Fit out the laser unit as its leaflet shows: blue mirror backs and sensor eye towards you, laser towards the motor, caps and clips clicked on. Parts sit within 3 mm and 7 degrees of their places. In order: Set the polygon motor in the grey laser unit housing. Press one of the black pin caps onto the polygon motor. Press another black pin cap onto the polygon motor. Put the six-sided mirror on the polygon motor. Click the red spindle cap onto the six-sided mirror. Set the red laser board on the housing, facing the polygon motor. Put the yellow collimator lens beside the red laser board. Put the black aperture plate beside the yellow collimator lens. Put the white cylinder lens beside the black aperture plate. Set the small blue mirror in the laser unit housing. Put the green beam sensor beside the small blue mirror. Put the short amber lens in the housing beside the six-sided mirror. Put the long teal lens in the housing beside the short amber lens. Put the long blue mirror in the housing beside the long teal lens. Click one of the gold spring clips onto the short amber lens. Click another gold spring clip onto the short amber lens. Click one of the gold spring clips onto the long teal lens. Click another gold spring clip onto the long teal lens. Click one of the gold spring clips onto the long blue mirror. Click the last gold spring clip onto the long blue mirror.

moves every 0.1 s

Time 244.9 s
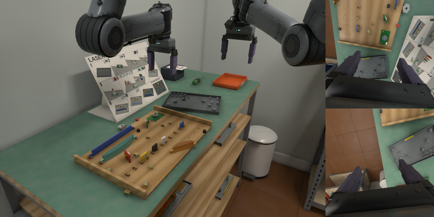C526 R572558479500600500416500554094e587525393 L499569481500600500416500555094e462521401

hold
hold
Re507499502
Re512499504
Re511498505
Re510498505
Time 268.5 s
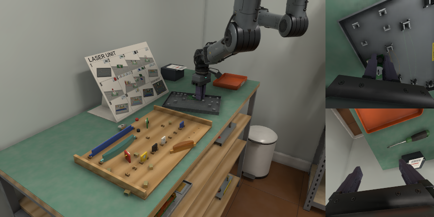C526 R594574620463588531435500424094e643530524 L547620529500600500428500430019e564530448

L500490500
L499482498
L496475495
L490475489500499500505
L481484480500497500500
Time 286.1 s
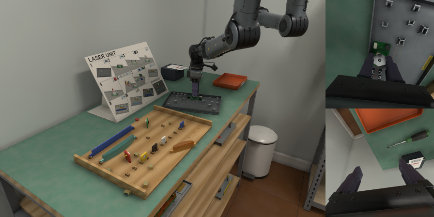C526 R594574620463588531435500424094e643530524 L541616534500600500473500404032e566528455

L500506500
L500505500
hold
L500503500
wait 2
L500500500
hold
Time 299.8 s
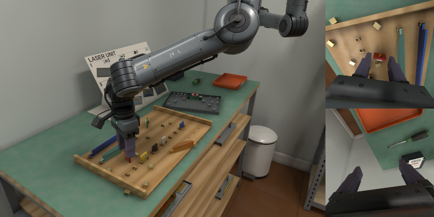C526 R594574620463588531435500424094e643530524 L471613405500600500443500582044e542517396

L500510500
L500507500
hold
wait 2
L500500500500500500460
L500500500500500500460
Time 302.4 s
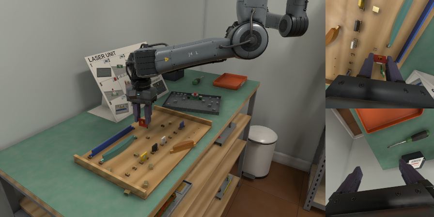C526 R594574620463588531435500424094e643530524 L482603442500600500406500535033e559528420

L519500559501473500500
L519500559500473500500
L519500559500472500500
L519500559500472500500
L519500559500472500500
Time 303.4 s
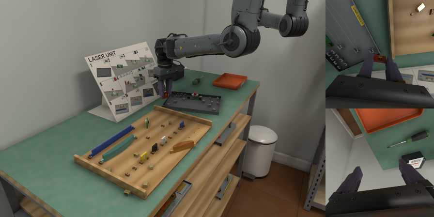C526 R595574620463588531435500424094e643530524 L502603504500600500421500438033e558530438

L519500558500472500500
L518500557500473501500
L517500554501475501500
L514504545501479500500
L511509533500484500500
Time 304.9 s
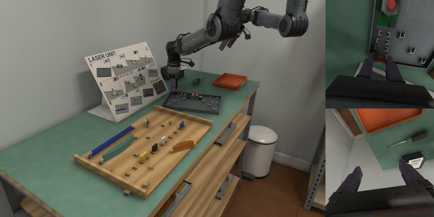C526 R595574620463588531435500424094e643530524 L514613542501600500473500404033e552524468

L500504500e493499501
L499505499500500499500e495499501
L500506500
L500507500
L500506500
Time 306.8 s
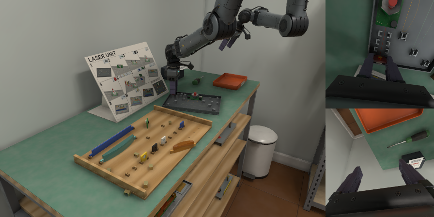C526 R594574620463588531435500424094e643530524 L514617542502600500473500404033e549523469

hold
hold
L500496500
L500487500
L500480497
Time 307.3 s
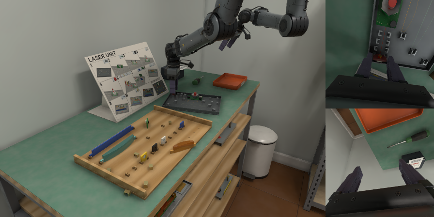C526 R594574620463588531435500424094e643530524 L514614542502600500473500404039e550524468

L498477492
L496479483500501500500
L492488468500502500500
L490496453499503500500
L488500443499503500500
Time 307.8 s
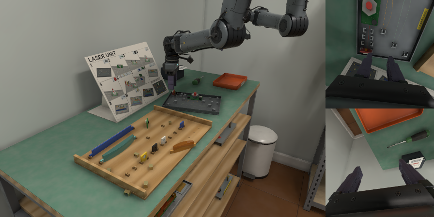C526 R594574620463588531435500424094e643530524 L512605532502600500471500404039e554528453

L486501439500504500500
L486501437500504500500
L486500438500504500500
L486500438500504500500
L486501438500504501500
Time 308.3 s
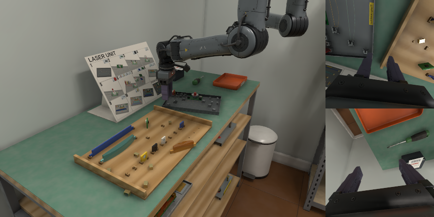C526 R594574620463588531435500424094e643530524 L504605498502600500464501407039e566530433

L486501438500504501500
L487500439499503500500
L487500439499503500500
L486500438500504500500
L486500438500504500500
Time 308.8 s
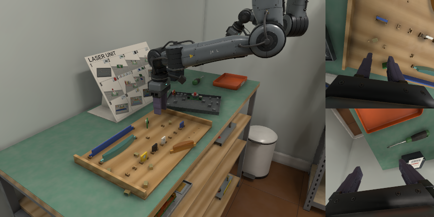C526 R594574620463588531435500424094e643530524 L497605464501600500457500410039e577528429

L486500439500504501500
L486500439500504501500
L486500438499504500500
L486499438499503500500
L487499441500503500500
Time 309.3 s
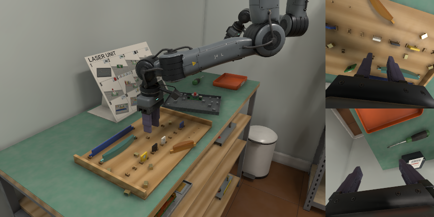C526 R594574620463588531435500424094e643530524 L489605426500600500450500413039e574529432

L489500448500503500500
L490501458499503501500
L492502468
L496504479500501500500
L498507490
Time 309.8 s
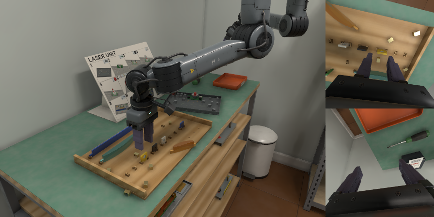C526 R594574620463588531435500424094e643530524 L485606406500600500446500416039e566530429

L499507496e498499489
hold
hold
hold
hold
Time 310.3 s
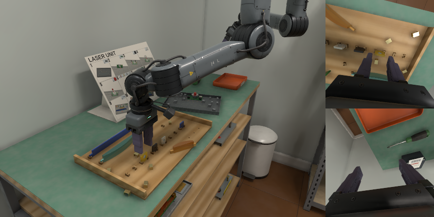C526 R594574620463588531435500424094e643530524 L484608404500600500446500416039e565529426

L500507500
L500514501
L500516501500501500500
L500515500
L500511500
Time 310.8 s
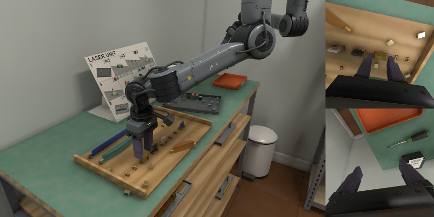C526 R594574620463588531435500424094e643530524 L484614405500600500445500416039e564529422

L500507500
hold
hold
L500500500500500500461
hold
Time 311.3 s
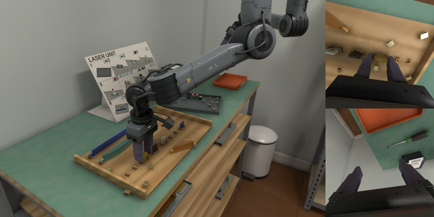C526 R594574620463588531435500424094e643530524 L484616405500600500445500416039e564529421

hold
hold
hold
hold
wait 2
L500488500
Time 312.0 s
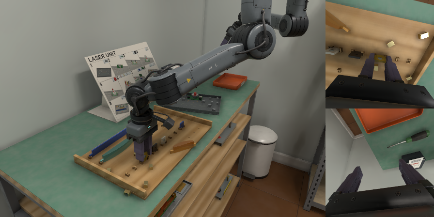C526 R594574620463588531435500424094e643530524 L484616405500600500445500416029e564529421

L500477501
L502473508500499500500
L504475517
L509484532500498499500
L512494546500497499500
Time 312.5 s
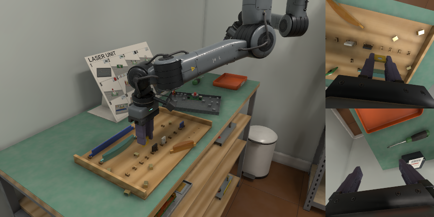C526 R594574620463588531435500424094e643530524 L486604412500600500447500415029e569530431

L515499557500497500500
L517500561500496500500
L517501563500496500500
L517501564500496500500
L517500563501496500500
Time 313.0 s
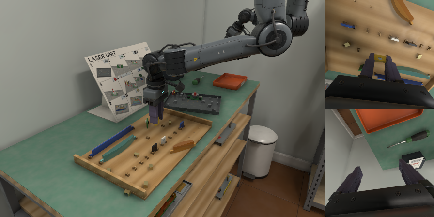C526 R594574620463588531435500424094e643530524 L495604446500600499453499412029e579528429

L516500563501496500500
L516500564501496500500
L517500563500496500500
L517500564500496500500
L516500564501496500500
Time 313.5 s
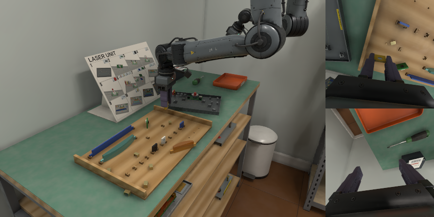C526 R595574620463588531435500424094e643530524 L504604480500600499461499408029e572528425

L517500564501496500500
L517499563500496500500
L516499563500496500500
L516500564501497500500
L517500563501497500500
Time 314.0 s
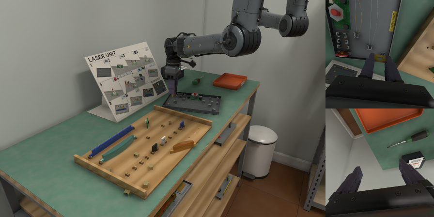C526 R594574620463588531435500424094e643530523 L512604512499600499467499406029e559530440

L516500560501496500500
L513502551501497500500
L511507539500498499500
L507515523
L503520511500499500500
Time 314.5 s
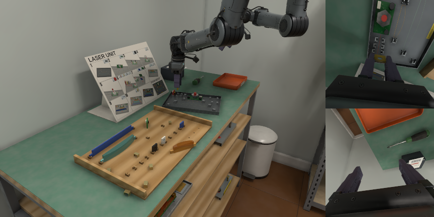C526 R594574620463588531435500424094e643530523 L519607539500600499472500404029e554527461

L501517502
L501511500
L500505500
L499501500
hold
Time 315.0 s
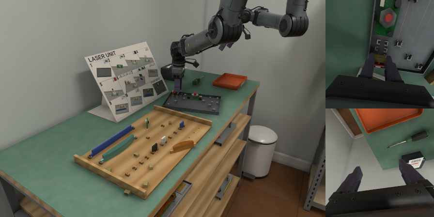C526 R594574620463588531435500424094e643530524 L519613541500600500473500404029e553526464

hold
L499501500
L499503501501500501500
L499505501
L500506499
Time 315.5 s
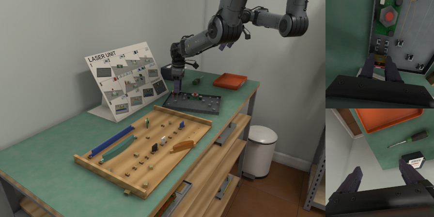C526 R594574620463588531435500424094e643530524 L519614541499600500473500404029e553526464

L500505500
L500506500
L500505500
L500504500
hold
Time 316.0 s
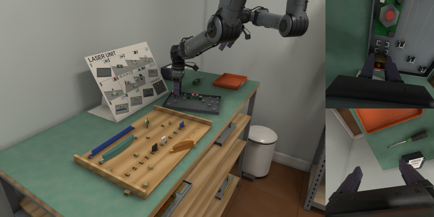C526 R594574620463588531435500424094e643530524 L519617541499600500473500404029e553525465

hold
L500501500500500500510
L500501500500500500506
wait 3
L500500501
L500498501
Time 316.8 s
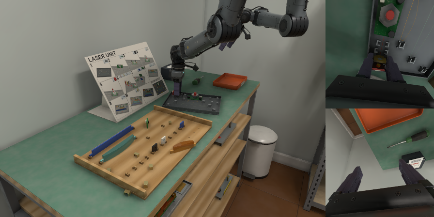C526 R594574620463588531435500424094e643530524 L519617541499600500473500404035e552525465

L500489500
L500480498
L499479492
L496482485500501500500
L493490471500502500500
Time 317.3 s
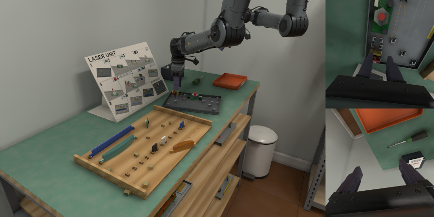C526 R594574620463588531435500424094e643530524 L518609538499600501472500404035e554527458

L490497457499503500500
L489500446499504500500
L487499441500504500500
L487499438500504499500
L487499438500504499500
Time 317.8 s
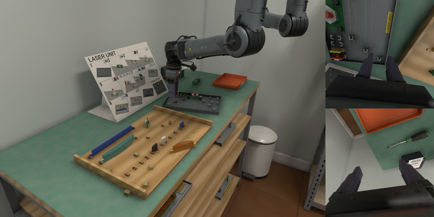C526 R594574620463588531435500424094e643530524 L512607509500600501466500406035e562530436

L486499439500504500500
L486499438499504500500
L487499438499504500500
L487499439500505500500
L486499439500504500500
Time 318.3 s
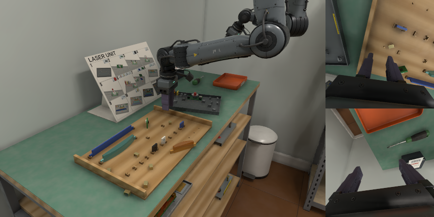C526 R594574620463588531435500424094e643530524 L504606471500600501457501410035e576528425

L486499439499504500500
L486499439499504500500e510497501
L487499439500504500500
L487499438500504500500
L487499441499504500500
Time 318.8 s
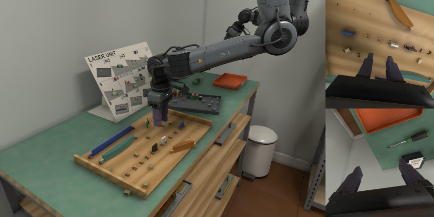C526 R595574620463588531435500424094e643529524 L497606437500600501450501413035e582527428

L488498447499504500500
L489498454499503500500
L493501466500502500500
L495504476
L497506487499501500500
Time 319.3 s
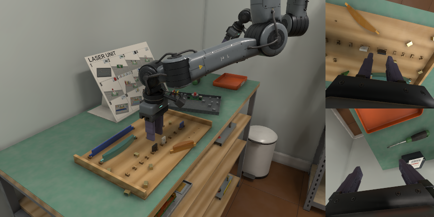C526 R594574620463588531435500424094e643529524 L493606418500600501446500416035e575528430

L499507494
L500505498
hold
hold
hold
L500507501
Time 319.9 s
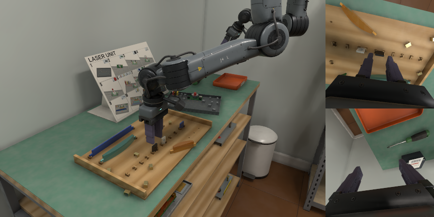C526 R594574620463588531435500424094e643529524 L493608417500600500446500416035e575528427

L500514501
L500516500
L500514500
L500511500
L500507500
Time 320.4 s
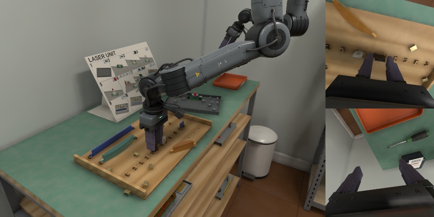C526 R594574620463588531435500424094e643529524 L493616417500600500446500416035e574528422

hold
hold
L500500500500500500465
hold
hold
